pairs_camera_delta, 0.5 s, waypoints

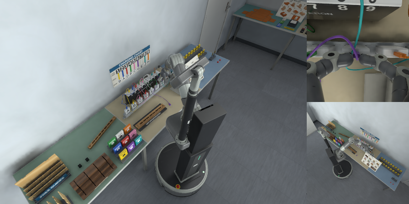R 97 -252 1942, -21 42 88, 68 -58 44, 9, tips 0 -20 157, 30 127 155, 0 12 159, -30 119 162. Base. Camera 1442, 0 -65 -76

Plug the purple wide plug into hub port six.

position x=+0 y=-2 z=-2 grip=+9 thumb thumb_x=+0 thumb_y=-2 thumb_z=+0 index index_x=+0 index_y=-2 index_z=+2 middle middle_x=+0 middle_y=+8 middle_z=+1 ring ring_x=+0 ring_y=+4 ring_z=-3 | base forward=+0 left=+0 turn_left=+0.0
